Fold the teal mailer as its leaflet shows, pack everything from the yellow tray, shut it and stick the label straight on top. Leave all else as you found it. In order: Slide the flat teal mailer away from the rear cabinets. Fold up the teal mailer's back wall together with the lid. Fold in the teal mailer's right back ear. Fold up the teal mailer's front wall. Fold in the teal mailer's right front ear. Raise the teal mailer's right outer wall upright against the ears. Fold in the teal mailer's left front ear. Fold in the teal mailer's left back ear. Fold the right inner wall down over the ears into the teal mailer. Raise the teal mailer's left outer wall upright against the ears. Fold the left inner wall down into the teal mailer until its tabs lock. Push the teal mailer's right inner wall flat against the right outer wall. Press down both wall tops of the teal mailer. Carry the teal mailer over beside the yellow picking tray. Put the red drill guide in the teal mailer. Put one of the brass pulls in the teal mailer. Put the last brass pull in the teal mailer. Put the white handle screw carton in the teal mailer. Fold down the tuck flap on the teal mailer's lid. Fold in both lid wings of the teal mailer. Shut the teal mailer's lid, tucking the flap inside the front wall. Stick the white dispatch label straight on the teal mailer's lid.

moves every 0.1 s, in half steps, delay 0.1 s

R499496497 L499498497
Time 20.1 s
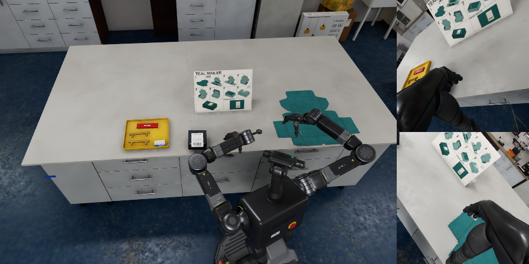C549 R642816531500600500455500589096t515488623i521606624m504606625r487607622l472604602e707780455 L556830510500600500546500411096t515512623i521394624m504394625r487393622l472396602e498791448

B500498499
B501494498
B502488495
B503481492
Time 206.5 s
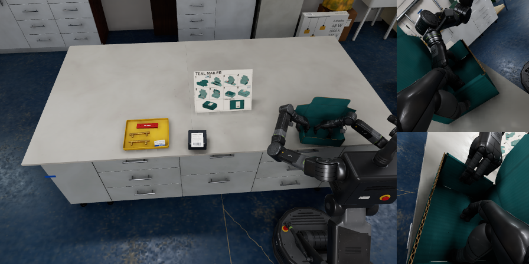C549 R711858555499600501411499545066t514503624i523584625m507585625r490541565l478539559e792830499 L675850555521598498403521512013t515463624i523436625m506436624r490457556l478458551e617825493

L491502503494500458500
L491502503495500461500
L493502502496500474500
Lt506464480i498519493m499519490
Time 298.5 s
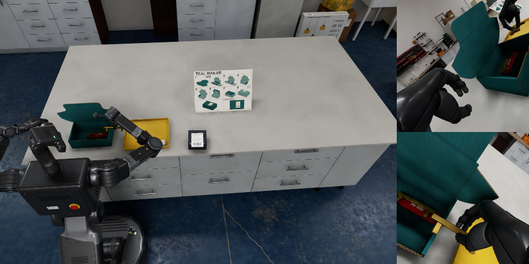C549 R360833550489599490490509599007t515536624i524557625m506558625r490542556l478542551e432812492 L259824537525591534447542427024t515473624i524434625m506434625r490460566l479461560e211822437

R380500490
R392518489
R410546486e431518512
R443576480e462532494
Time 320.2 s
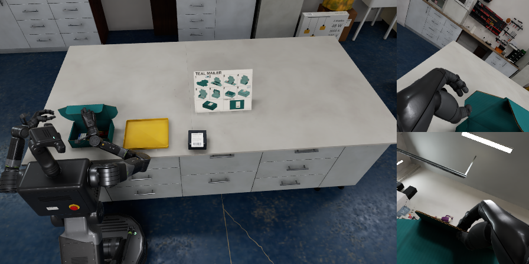C549 R321804556458513590499401514000t514539624i519552625m507553625r490543556l478542551e414837483 L266813558579534551554500416024t515473624i524434625m506434625r490460566l479461560e231841447

R501550523500500500500t501501499i503503500m499500500
R499540523496500501500i501501500m499497499
R500508506482500498500t501501499i501500500m499494497
R503476484467500498500t501498500i500503500m498495496
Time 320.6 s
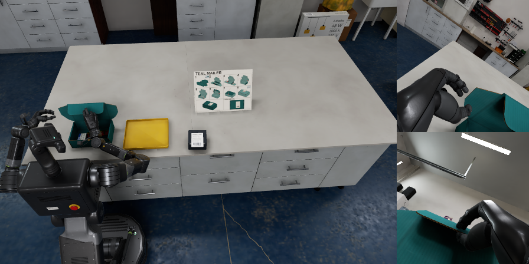C549 R321810559458512590499401513008t514537623i523558626m508564629r490541557l478541552e413839482 L266813558579534551554500416024t515473624i524434625m506434625r490460566l479461560e231841447

R504450466458500495500t501491500i500509499m498501495r500498503l500500502e514476517
R505438458458500495500t501487500i500512499m498503495r500499506l501499503e512458535
R505432449461498496500t500491501i501507500m499505497
R510440447465498499500t500497501m500503500r500500504l501498503
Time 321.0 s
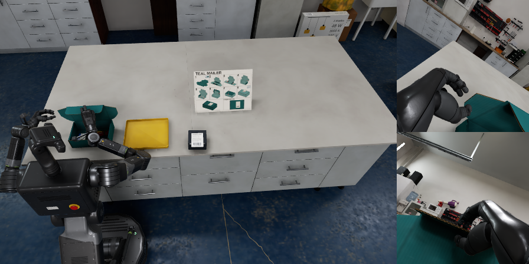C549 R321802553459536584497408538023t515528623i523567625m506565624r490540561l478540554e415835485 L266813558579534551554500416024t515473624i524434625m506434625r490460566l479461560e231841447

R536462459468498509500i501499501m501501502r500500502l501498503
R566488477471498520500i500499500r500500502
R587506491470498528500t500501500i500499500r500500502l500500502e570502465
R590508495471500533500r500500502e576500459
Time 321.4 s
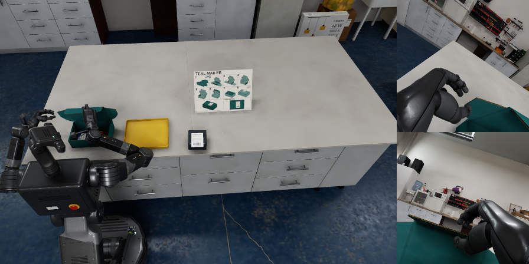C549 R329797546454549574503418557025t515527624i524567625m507567625r490540564l479538557e419831487 L266814558579534551554500416024t515473624i524434625m506434625r490460566l479461560e231841447

R588508494471500533500e574496456
R585510495471500531500l500501501e574494450
R582514505473500531500e572490449
R579516516473500531500
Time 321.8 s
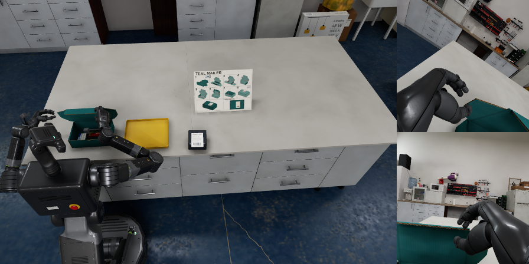C549 R346799545442552563519433572024t515527624i524566625m507567625r490540566l478539559e434830478 L266813558579534551554500416024t515473624i524434625m506434625r490460566l479461560e231841447

R578522526471498531500
R575522534471498531500
R575526536471500531500
R575526536471500531500
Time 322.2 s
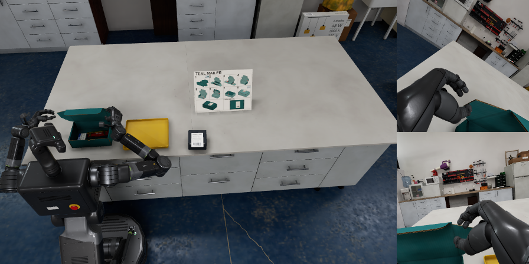C549 R360803550431549553531454583024t515527624i524566625m507567625r490540566l478539559e446827469 L266813558579534551554500416024t515473624i524434625m506434625r490460566l479461560e231841447

R568526536471500531500
R558526541471500531500
R535528549471500531500e510482503
R514528555474500530500
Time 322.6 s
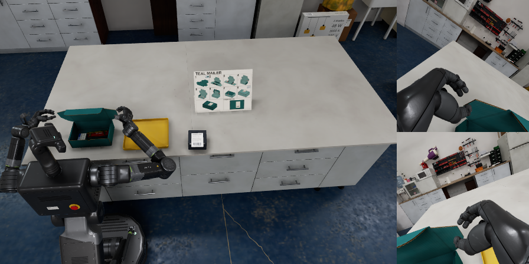C549 R372809557421542544538478590024t515527624i524566625m507567625r490540566l478539559e453822462 L267813558579534551554500416024t515473624i524434625m506434625r490460566l479461560e231841447

R501526551475498526500
R500522540481500521500
R501510523488500513500
hold
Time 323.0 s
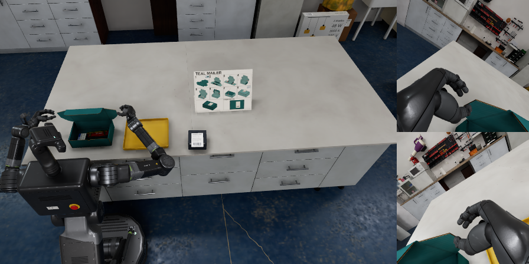C549 R373814567414535538540499592024t515527624i524566625m507567625r490540566l478539559e452821466 L266814558579534551554500416024t515473624i524434625m506434625r490460566l479461560e231841447

hold
hold
hold
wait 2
L498498499
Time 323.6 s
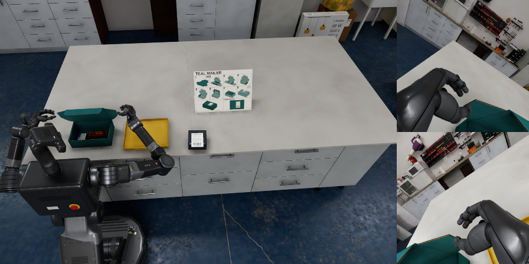C549 R373814567414534537539500592024t515527624i524566625m507567625r490540566l478539559e451821467 L267813558579534551554500416024t515473624i524434625m506434625r490460566l479461560e231841447

hold
L498498499
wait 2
R471498497500502500500 L527498508
R445498495500504500500t500503500i500497500m500497500 L553498517500504500500t500497500i500502500m500502500
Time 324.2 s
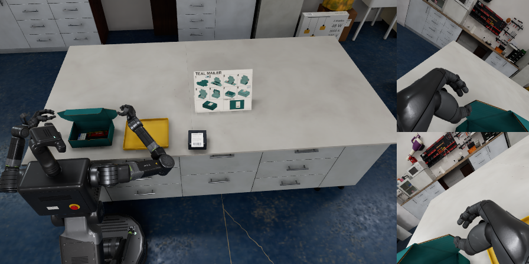C549 R373814567414534537539500592024t515527624i524566625m507567625r490540566l478539559e451821467 L266814558579534551554500416024t515473624i524434625m506434625r490460566l479461560e231841447

R435498494t500505500i500495500m500495500 L564498516t500495500i500504500m500505500
R451498497t500505500i500495500m500495500 L548498507t500495500i500504500
R470498497t500505500i500494500m500495500 L530498499t500496500i500505500m500505500
Rt500504500i500494500m500495500 L511496497t500496500i500505500m500505500
